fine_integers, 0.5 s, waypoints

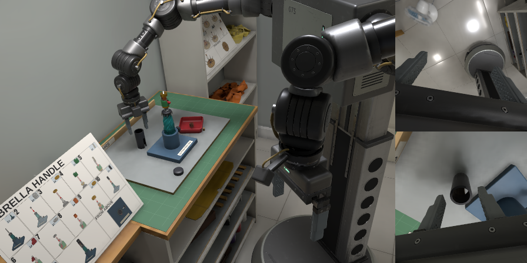R 583 -426 101, 0 0 -100, -99 -11 0, 56. L 453 442 382, 0 0 -100, 0 -100 0, 110. Base. Camera 757 845 902, -26 -79 -56, -92 37 -10
58303,-42554,10129,23360,-20963,-59,5624,45301,44168,38191,31412,12,0,11000,0,0,0

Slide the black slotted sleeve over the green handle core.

58290,-42599,3339,23352,-20971,-48,5624,45337,44144,38191,31413,12,-3,11000,3,0,-1
